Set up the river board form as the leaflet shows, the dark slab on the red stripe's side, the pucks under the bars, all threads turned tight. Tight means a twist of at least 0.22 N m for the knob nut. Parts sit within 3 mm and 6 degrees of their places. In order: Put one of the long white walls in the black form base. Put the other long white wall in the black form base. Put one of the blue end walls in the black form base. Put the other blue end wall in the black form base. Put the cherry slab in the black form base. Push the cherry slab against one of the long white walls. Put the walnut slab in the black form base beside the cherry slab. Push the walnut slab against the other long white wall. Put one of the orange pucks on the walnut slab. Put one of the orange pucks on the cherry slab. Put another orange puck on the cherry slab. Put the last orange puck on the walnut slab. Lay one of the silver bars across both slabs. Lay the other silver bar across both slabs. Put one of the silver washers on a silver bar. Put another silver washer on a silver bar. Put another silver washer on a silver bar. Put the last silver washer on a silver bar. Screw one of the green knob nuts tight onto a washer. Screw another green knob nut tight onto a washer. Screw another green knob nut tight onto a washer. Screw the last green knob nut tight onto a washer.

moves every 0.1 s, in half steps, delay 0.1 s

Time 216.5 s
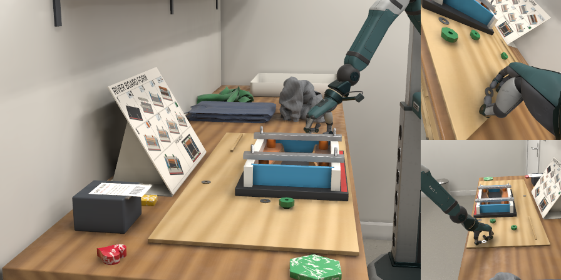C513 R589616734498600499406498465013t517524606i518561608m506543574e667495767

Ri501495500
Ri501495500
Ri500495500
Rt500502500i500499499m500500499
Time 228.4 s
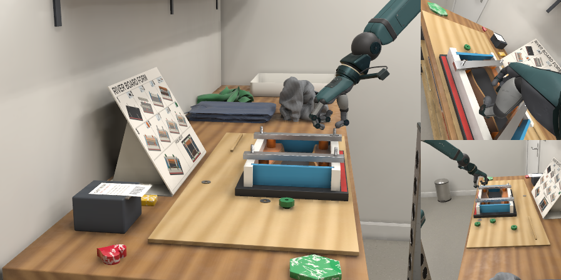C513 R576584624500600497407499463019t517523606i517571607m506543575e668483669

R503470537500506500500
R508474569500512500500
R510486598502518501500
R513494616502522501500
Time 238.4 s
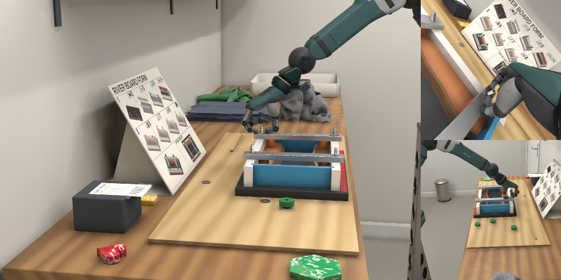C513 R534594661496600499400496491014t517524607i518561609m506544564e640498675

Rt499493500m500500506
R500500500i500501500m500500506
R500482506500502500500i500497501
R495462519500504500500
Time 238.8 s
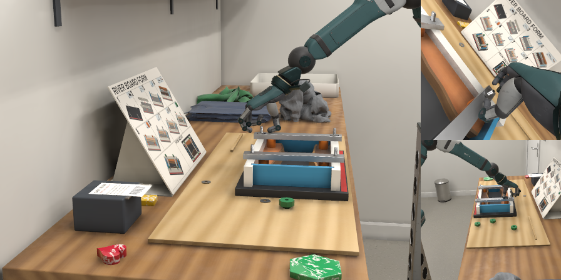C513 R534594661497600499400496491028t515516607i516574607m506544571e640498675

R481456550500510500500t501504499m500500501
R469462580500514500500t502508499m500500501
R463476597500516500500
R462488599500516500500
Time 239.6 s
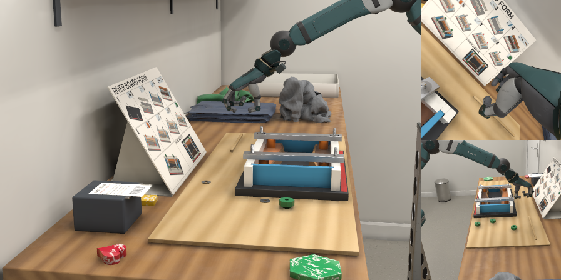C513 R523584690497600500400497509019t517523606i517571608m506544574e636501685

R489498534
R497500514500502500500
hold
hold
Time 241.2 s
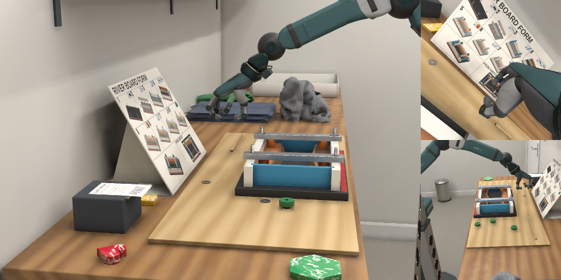C513 R511584653497600500401497512019t517523606i517571608m506544574e626503648

B569500503
B566500503
B562500503
B557500502
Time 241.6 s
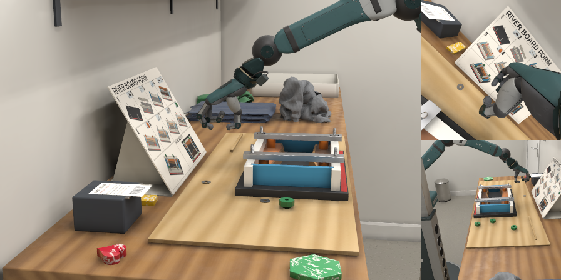C513 R505584623497600500401497511019t517523606i517571608m506544574e620504619

B551500502
B544500502
B535500501
B526500501
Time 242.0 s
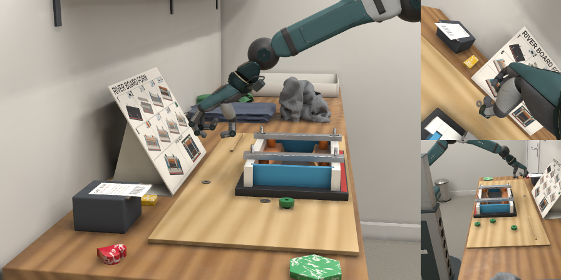C513 R501584602497600500401497510019t517523606i517571608m506544574e615504596

B516500501
B507500500
hold
hold
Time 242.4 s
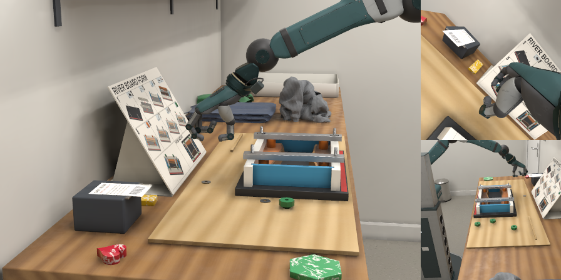C513 R500584596497600500401497510019t517523606i517571608m506544574e614504588

hold
hold
R497504520500502500500t500499500i500501500
R493510540500506500500
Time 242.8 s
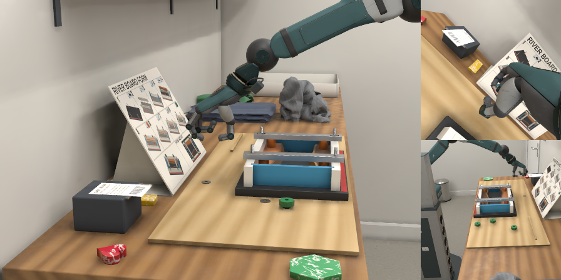C513 R500584596497600500401497510019t517523606i517571608m506544574e614504588

R490524558500510500500
R488536570500510500500
R488550564501508498500
R492562548500506500500
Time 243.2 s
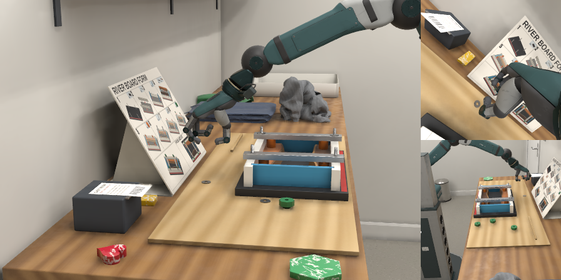C513 R498590609498600500401498517020t517522606i517572608m506544574e611508593

R496566528500504500500
R499562515
R500554506
R501542503
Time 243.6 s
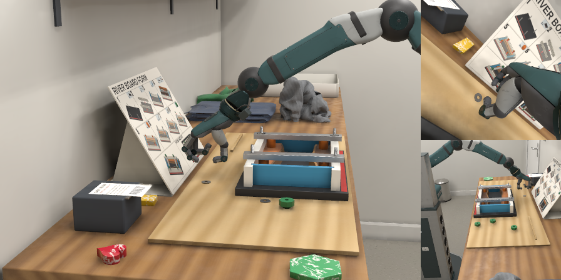C513 R497604614498600500402498520020t517522606i517572608m506544574e606514596

R502524501
hold
hold
hold
hold
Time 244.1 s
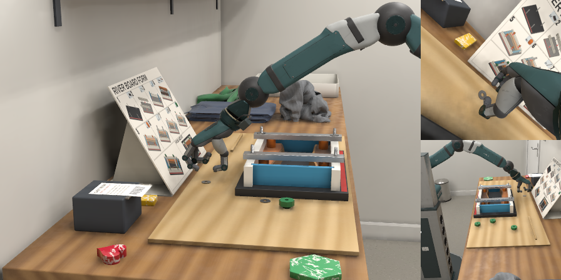C513 R497608614498600501402498519020t517522606i517572608m506544574e604517597

hold
R501498498
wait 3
R498520499
R498538499
R498540499
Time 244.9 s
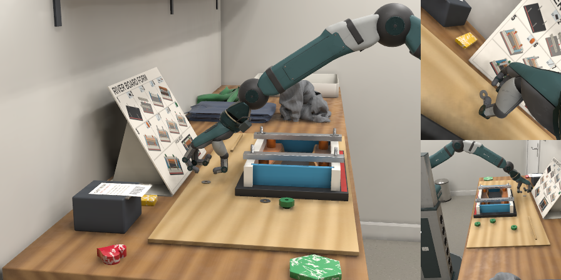C513 R497611614498600500402498519020t517522606i517572608m506544574e604517597

R500530500499500502500
R500516500
hold
hold
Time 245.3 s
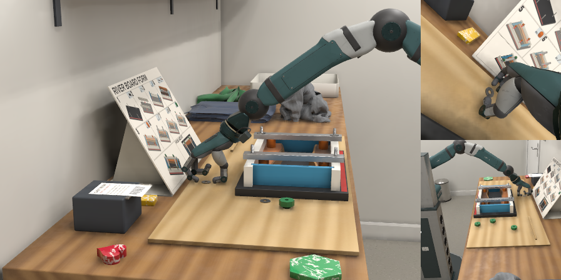C513 R497616614497600500402497520020t517522606i517572608m506544574e602520597

Rt500505500i500495500
hold
Ri501495500
Ri501495500
Ri501495500
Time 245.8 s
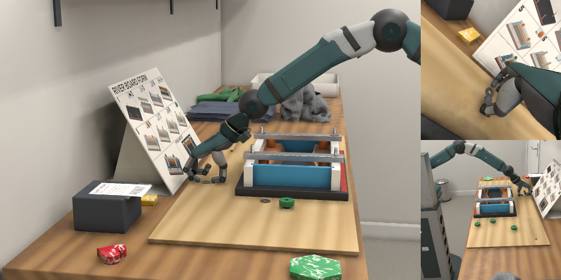C513 R497616614497600500402497520014t517526606i517567608m506544574e602520597

Rt500497500i500495500
Ri500495500
Ri500495500
hold
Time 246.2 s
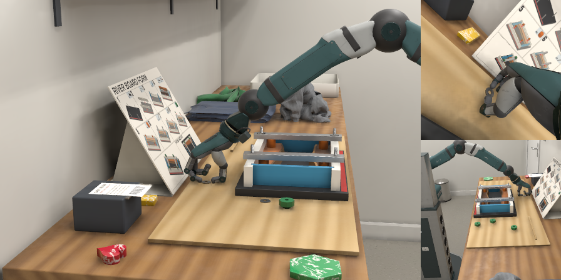C513 R496616614497600500402497520013t517525606i518561607m506544574e602520597

Rt500501501i500499500
Rt500504500i500498499m500500498
Rm500500497
R500492500t501504500i501497499m500500497
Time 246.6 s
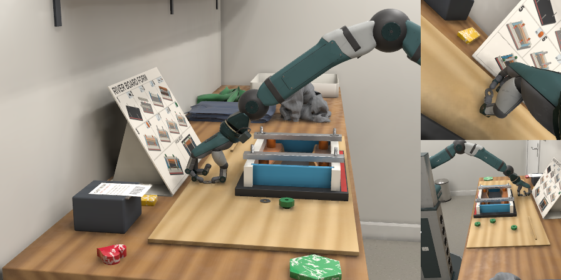C513 R497616614497600500402497520011t517526606i518560608m506544573e602520597

R500472500t501503499i501496498m500500497
R500444500500500500500m500500497
R502418501t500502498m500500497
R509410499m500500497
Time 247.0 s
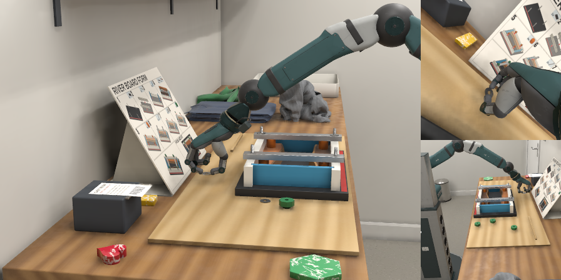C513 R497607614497600500402497520010t518527607i518560608m506544569e604517597

R521416495
R538428489m500500497
R557442485
R569458482
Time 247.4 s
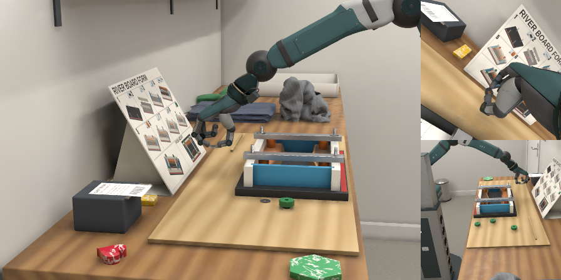C513 R503590613497600500402497520010t518527607i518560608m507544566e612507595

R574470479
R572484480
R564494484
R550504487
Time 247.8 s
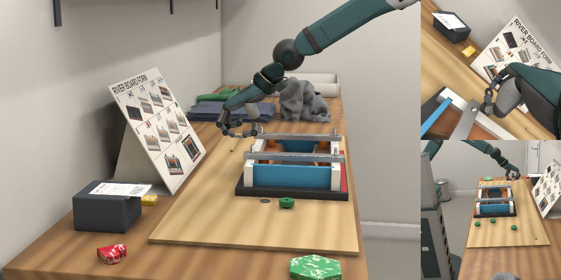C513 R518585609497600500402497519010t518527607i518560608m507544565e625494592

R531516491
R517518494500500500500
hold
R503502499501500498500
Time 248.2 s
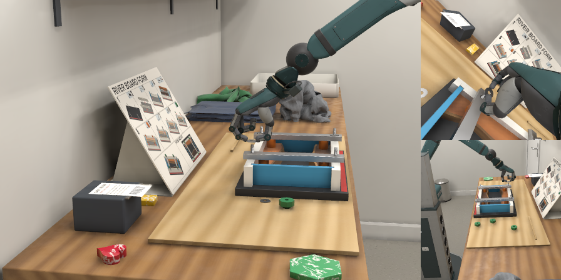C513 R524588607497600500402497519010t518527607i518560608m507544565e630491591

hold
hold
R499502502500500500500
R499506502499500502500
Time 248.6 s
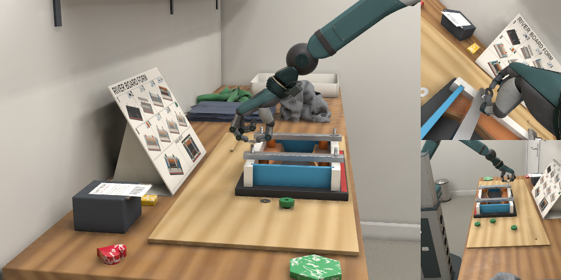C513 R525588607497600500402498519010t518527607i518560608m507544565e630491591

R500510500499502504500
R502510501
R502508501
R500504500499500502500
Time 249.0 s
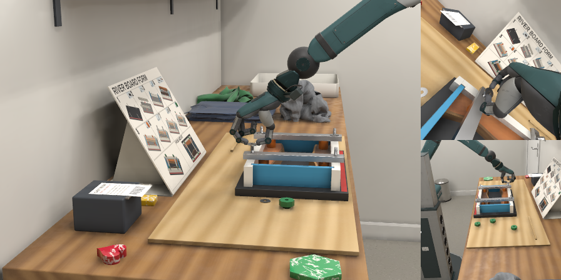C513 R525590607496600500402496520010t518527607i518560608m507544565e629491591

hold
hold
R500498500500500500500
R500502500
R500506500
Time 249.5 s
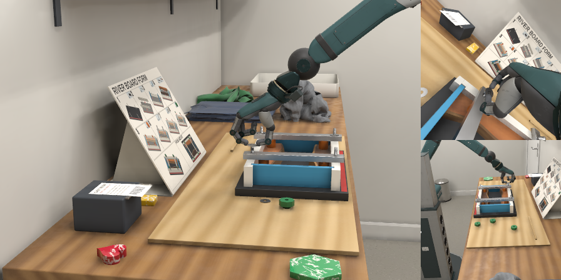C513 R525590607495600500402495520010t518527607i518560608m507544565e629491591

R500510500t499502498m500501499
R500510500
R500510500
R502510501
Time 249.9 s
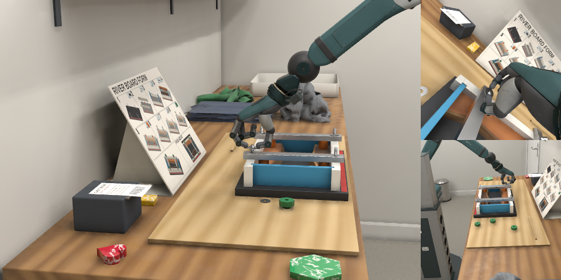C513 R524592607495600500402495520010t517527607i518561608m506545564e628492591

R502510501
R500510500
R500508500
R500504500
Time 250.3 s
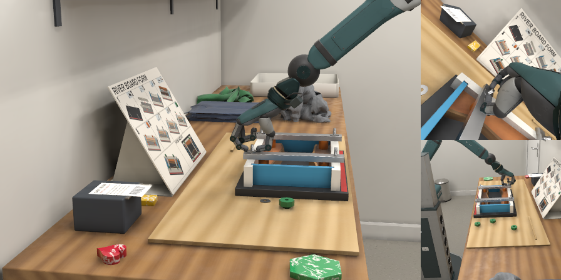C513 R525594607495600500402495520010t517527607i518561608m506545564e627493592

R500502500
hold
hold
Rt499501499i500498499
Rt500500501i500499500
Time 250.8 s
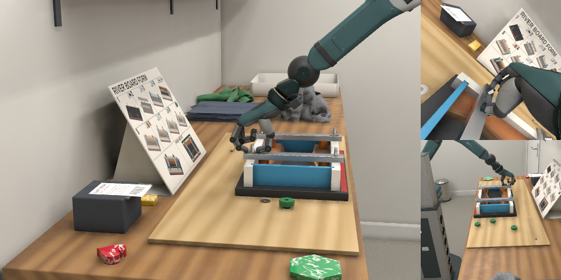C513 R525594607495600500402495520010t517528606i518561608m506545564e627493592

Rt500498500i500502500
Rt500495500i500504500
Rt499492500i499511500m500499502
Ri499509500m500499505
